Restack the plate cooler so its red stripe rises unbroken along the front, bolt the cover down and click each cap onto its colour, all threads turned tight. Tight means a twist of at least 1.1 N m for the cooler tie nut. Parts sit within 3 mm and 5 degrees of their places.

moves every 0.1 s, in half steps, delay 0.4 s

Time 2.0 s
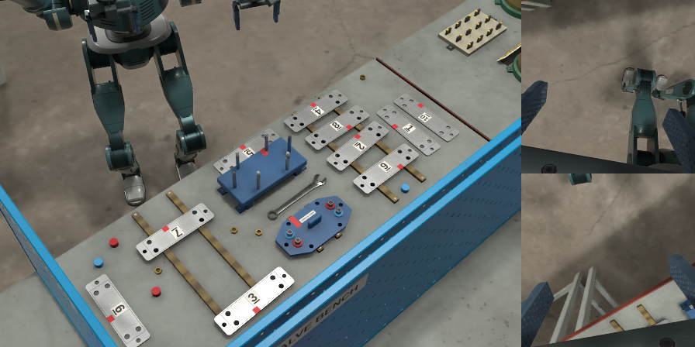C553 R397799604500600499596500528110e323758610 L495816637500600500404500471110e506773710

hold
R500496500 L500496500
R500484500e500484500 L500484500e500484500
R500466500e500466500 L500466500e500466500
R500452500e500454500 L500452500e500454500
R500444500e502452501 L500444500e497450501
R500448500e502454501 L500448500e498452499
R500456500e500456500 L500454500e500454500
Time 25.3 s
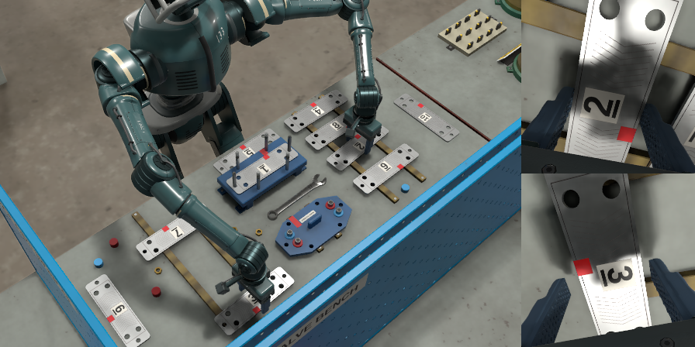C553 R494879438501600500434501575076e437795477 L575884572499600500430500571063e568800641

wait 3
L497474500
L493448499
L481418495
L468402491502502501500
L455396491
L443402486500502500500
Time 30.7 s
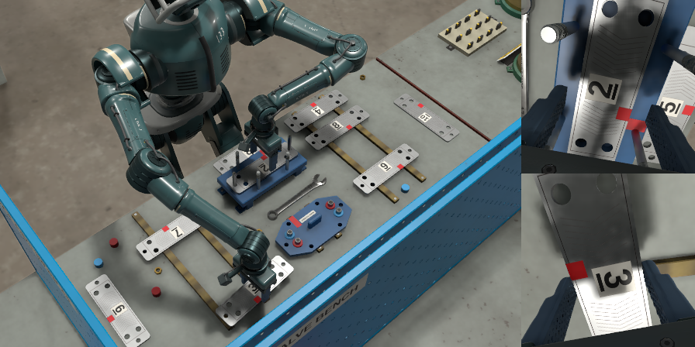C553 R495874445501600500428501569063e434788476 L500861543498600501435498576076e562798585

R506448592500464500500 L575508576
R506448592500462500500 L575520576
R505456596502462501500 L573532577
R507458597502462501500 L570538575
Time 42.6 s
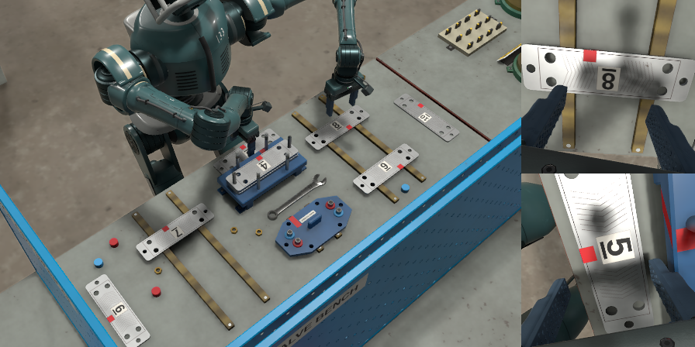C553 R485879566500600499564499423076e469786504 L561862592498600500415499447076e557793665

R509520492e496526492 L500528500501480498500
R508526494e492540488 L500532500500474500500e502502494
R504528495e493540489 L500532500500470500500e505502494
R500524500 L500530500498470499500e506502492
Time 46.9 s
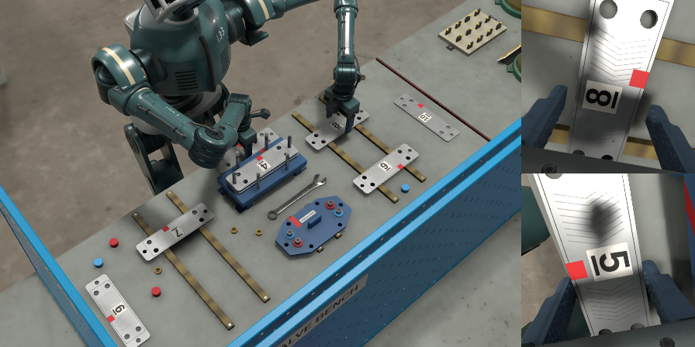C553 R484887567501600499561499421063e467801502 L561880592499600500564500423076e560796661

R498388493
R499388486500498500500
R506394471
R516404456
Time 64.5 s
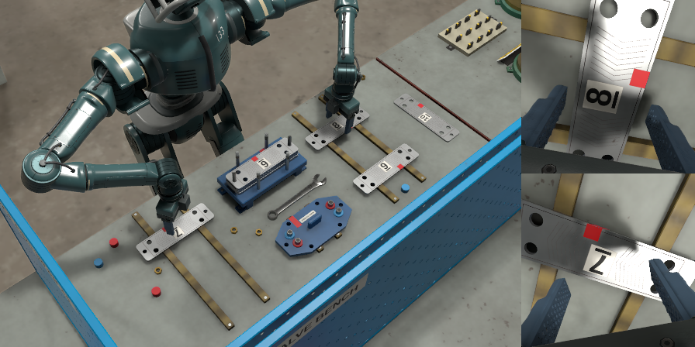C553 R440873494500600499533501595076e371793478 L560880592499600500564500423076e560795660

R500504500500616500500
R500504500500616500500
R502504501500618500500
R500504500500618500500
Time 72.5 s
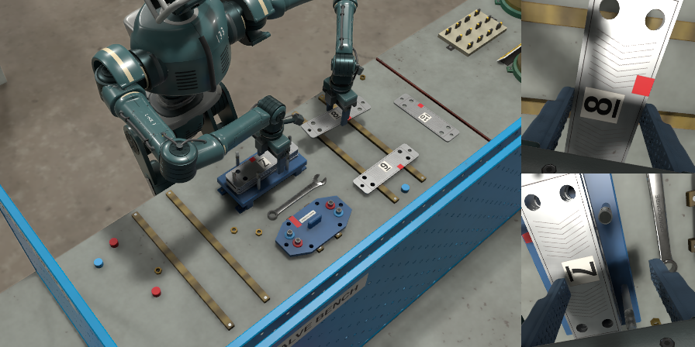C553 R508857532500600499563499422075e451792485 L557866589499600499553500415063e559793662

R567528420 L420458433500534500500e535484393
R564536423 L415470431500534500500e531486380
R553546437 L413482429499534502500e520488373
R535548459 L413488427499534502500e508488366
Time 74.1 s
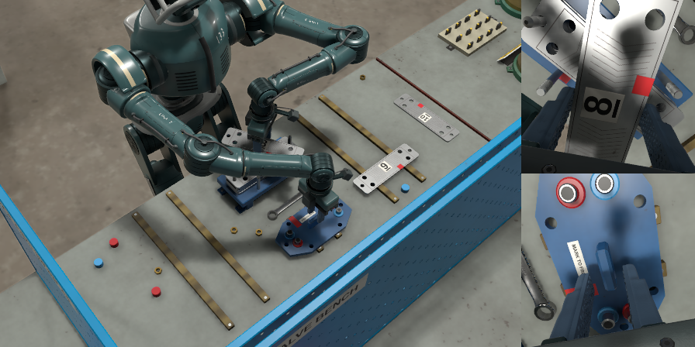C553 R537870497500600499563499422029e464802497 L499849543498600501459500409063e562792585

L500504500500616500500
L500504500500616500500e501492498
L500504500500614500500
L501502498500616500500
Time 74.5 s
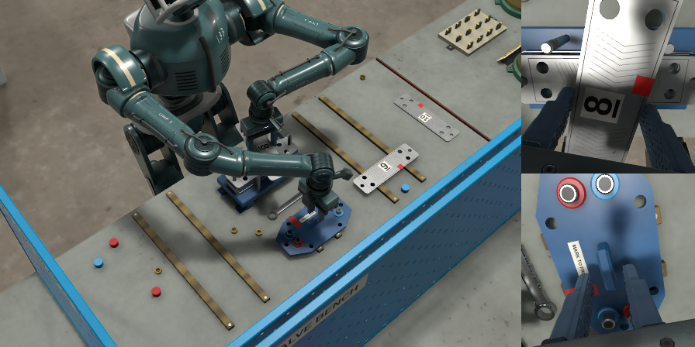C553 R537870497500600499563499422029e463802497 L499851543498600501407499463063e562792585

L500502500500592500500
L500502500500548500500
hold
hold
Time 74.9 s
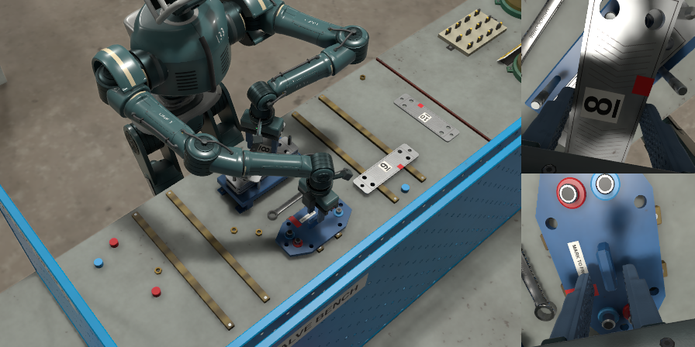C553 R537870497500600499563499422029e464802497 L499852543498600500410498544063e562791585

L500498500
L500506500
L500518500
L500534500
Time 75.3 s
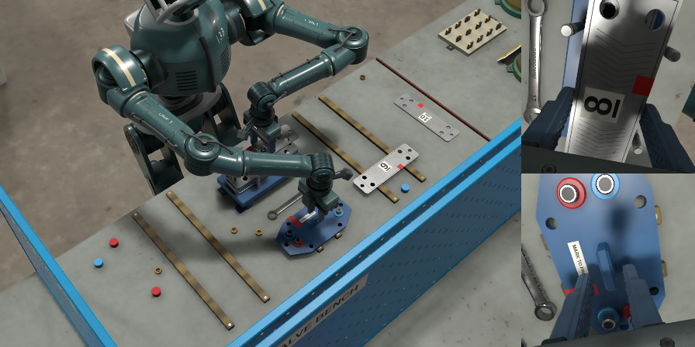C553 R537870497500600499563499422029e464802497 L499852543498600500435499576063e562792585

L500544500
L499546502
L500538500
L500526500
L500512500
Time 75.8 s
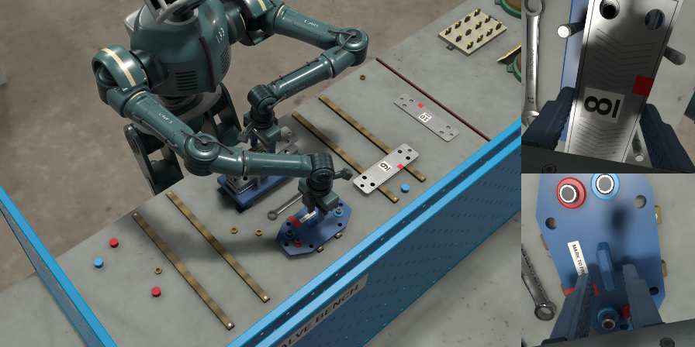C553 R537870497500600499563499422029e463802497 L499856543498600500435499576063e561794585

hold
hold
L502500501502502501513
hold
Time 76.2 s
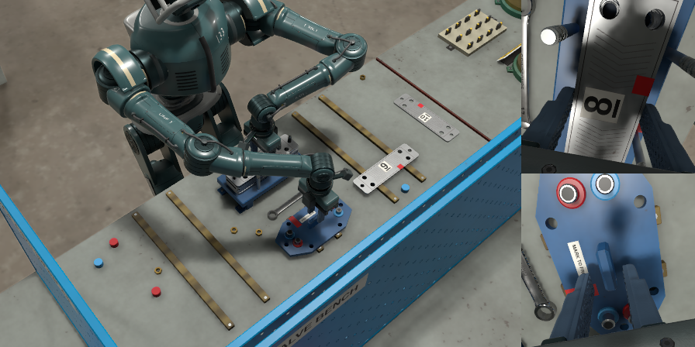C553 R537870497500600499563499422029e463802497 L499864543498600500435499576063e561798585

L500500500
hold
L500496500
L501476498500498500500
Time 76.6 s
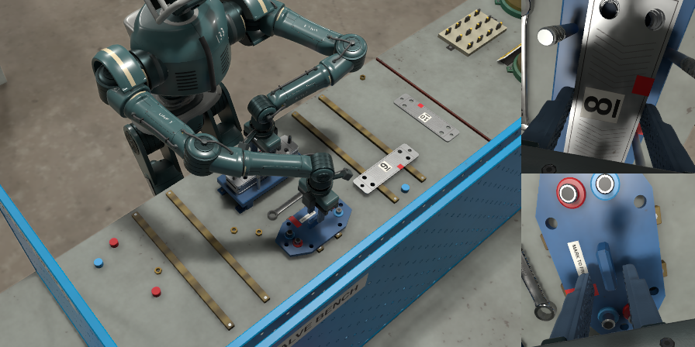C553 R537870497500600499563499422029e463802497 L499864543498600500435498576068e561799585

L507454495498492499500
L525436489498480499500e508456512
L546428486501468498500
L568438487500462500500
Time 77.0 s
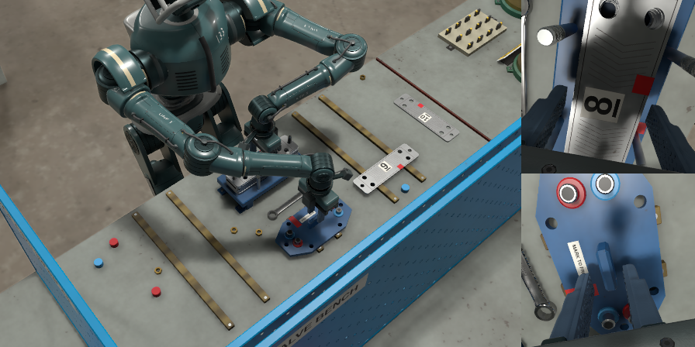C553 R537870497500600499563499422029e463802497 L499864543498600501436498577076e561799585

L586456494500462500500
L598474502500462500500
L601488507500462500500
L600502511500462500500
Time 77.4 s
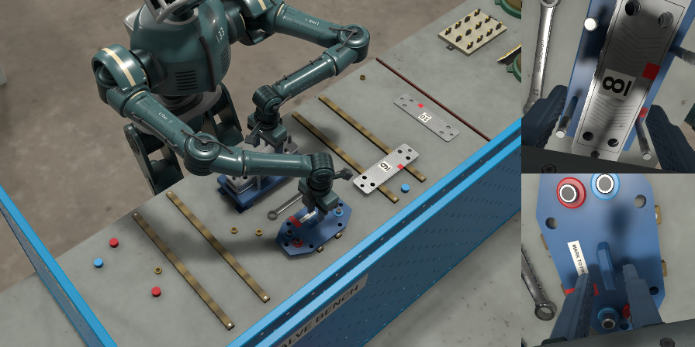C553 R537870497500600499563499422029e464802497 L504852541498600500426499568076e563791588

L602508513500460500500
L601516514501460498500
L598520514501462498500
L596526513500462500500e507506545
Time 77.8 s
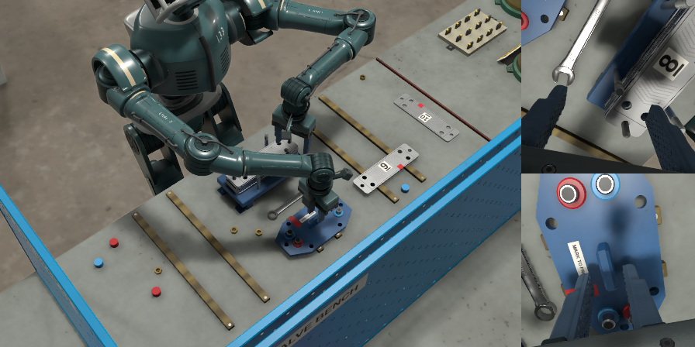C553 R537870497500600499563499422029e464802497 L523846541498600500411498545076e568788601

L596530513500462500500e503504539
L596534513498462499500
L593536513500462497500
L593540513501460498500
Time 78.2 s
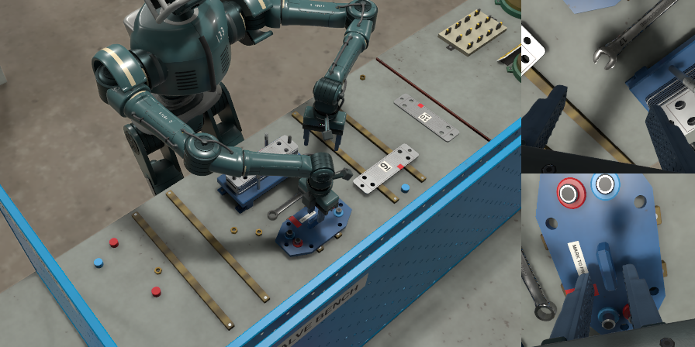C553 R537870497500600499563499422029e464802497 L544849543498600500402498518076e570790613

L591542514500462500500
L591546514500462500500
L589548512498462499500
L580554510498462499500
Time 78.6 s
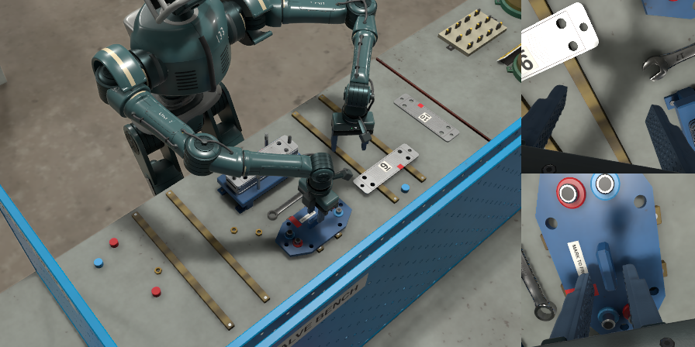C553 R537870497500600499563499422029e464802497 L564855546498600499400498491076e571792620

L573560509500464497500e497520485
L549560507501470498500e497518482
L527552502500470500500
L510532501498442499500
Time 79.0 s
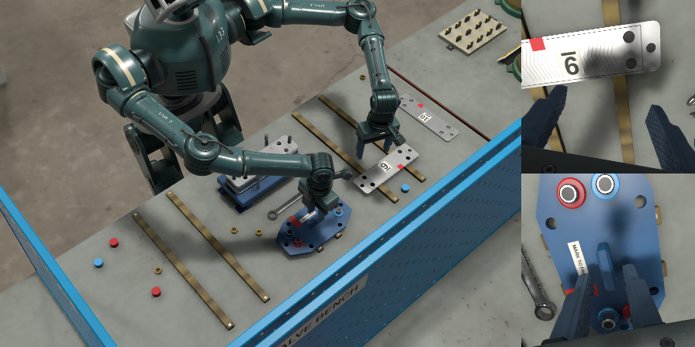C553 R537870497500600499563499422029e464802497 L583865548498600499407498463076e571796621

L503512500498408499500
L500504500498388499500e500502500
L498504499500384500500
L498504499500384500500
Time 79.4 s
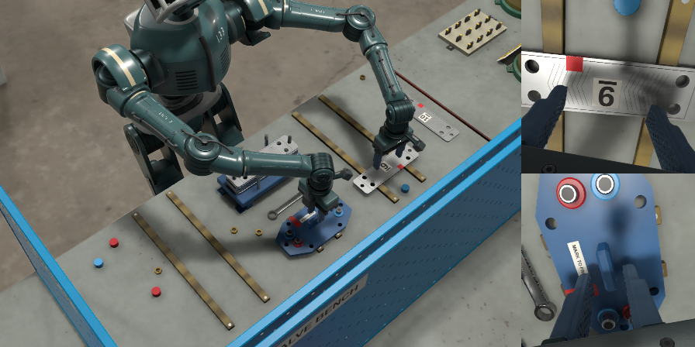C553 R537870497500600499563499422029e464802497 L594877550498600499418498442076e570801618

L500504500500384500500e500500500
L500504500500384500500
L500504500500392500500
L500502500500430500500
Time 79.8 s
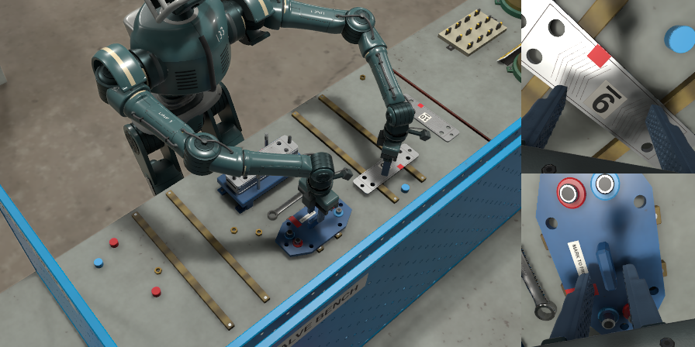C553 R537870497500600499563499422029e464801498 L594879550499600499478498403076e570802617

L499500502500470500500
L500500500
hold
hold
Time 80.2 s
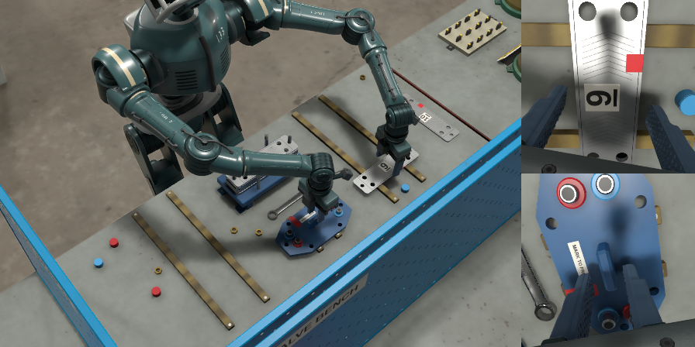C553 R537870497500600499563499422029e464802497 L594880550499600499555500416076e570803617

L498508499
L498518499
L500522500
L500518500
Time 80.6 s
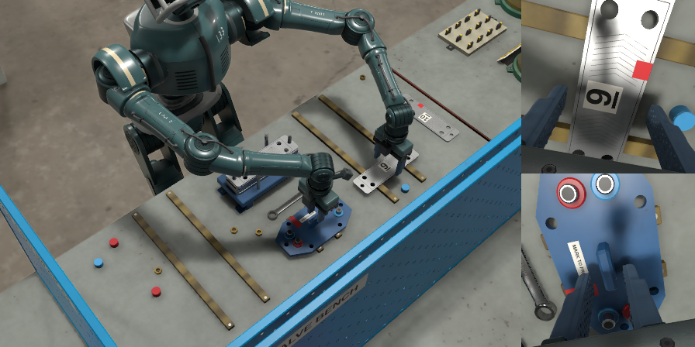C553 R537870497500600499563499422029e464802497 L594880550499600499565500424076e570803617

L500510500
L500504500
hold
L500500500500500500460
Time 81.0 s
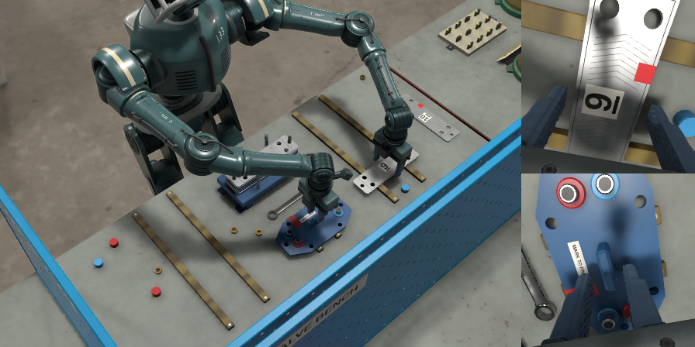C553 R537870497500600499563499422029e464802497 L594883550499600499565500424076e569804617

L500500500500500500460
L500500500500500500460
L500500500500500500460
L500500500500500500490
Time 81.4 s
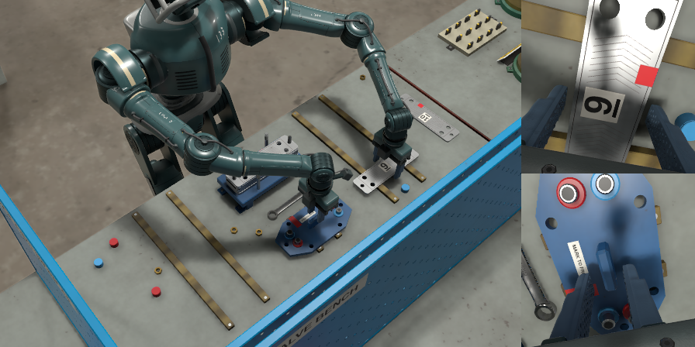C553 R537870497500600499563499422029e464802497 L594884550499600499565500424076e569805616

L500500500500500500490
L500500500500500500490
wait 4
L494478500500502500500
L487454500500506500500e505472512
L470430498500518500500
L452422501502530501500
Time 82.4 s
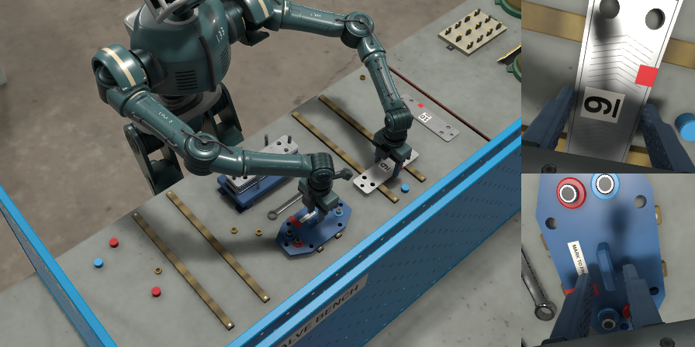C553 R537870497500600499563499422029e464802497 L594884550499600499565500424063e569805616

L439422501500538500500
L432426500500538500500
L425432499502538501500
L420436495502540501500
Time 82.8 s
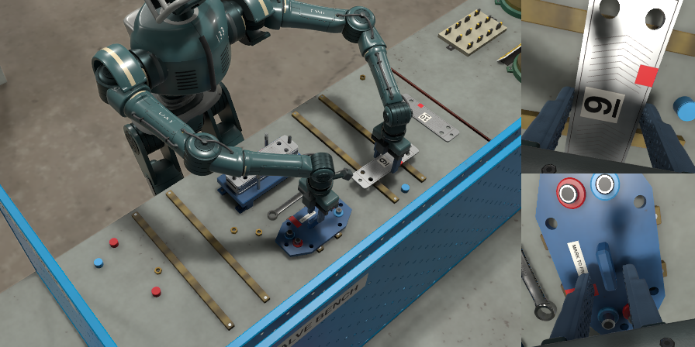C553 R537870497500600499563499422029e464801498 L591876550499600499561500420063e570800619

L417442496502540501500
L413448495500538503500e501478496
L410454495499538502500e502478488
L407460492500538500500e500482479
